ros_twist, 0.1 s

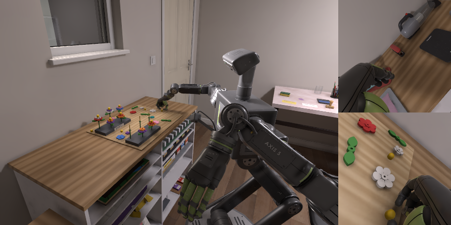R 351 -657 18, 0 0 -100, 79 -61 0, 14, tips 18 27 106, 17 67 108, 6 44 75, -10 40 66, -21 39 59. L 335 454 237, 0 0 -100, -77 -64 0, 96, tips 15 12 123, 21 -106 124, 4 -106 125, -13 -107 122, -28 -104 102. Base. Camera 449 826 637, -10 -91 -40, -99 10 1

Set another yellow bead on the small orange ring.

right_twist: {linear: {x: 0.000, y: -0.003, z: -0.032}, angular: {x: 0.00, y: 0.00, z: 0.00}}
right_gripper: {position: 0.014}
right_thumb: {thumb_x: 0.000, thumb_y: 0.000, thumb_z: 0.000}
right_index: {index_x: 0.000, index_y: 0.000, index_z: 0.000}
right_middle: {middle_x: 0.000, middle_y: 0.000, middle_z: 0.000}
right_ring: {ring_x: 0.000, ring_y: 0.000, ring_z: 0.000}
right_little: {little_x: 0.000, little_y: 0.000, little_z: 0.000}
left_twist: {linear: {x: 0.000, y: 0.000, z: 0.000}, angular: {x: 0.00, y: 0.00, z: 0.00}}
left_gripper: {position: 0.096}
left_thumb: {thumb_x: 0.000, thumb_y: 0.000, thumb_z: 0.000}
left_index: {index_x: 0.000, index_y: 0.000, index_z: 0.000}
left_middle: {middle_x: 0.000, middle_y: 0.000, middle_z: 0.000}
left_ring: {ring_x: 0.000, ring_y: 0.000, ring_z: 0.000}
left_little: {little_x: 0.000, little_y: 0.000, little_z: 0.000}
cmd_vel: {linear: {x: 0.000, y: 0.000}, angular: {z: 0.00}}
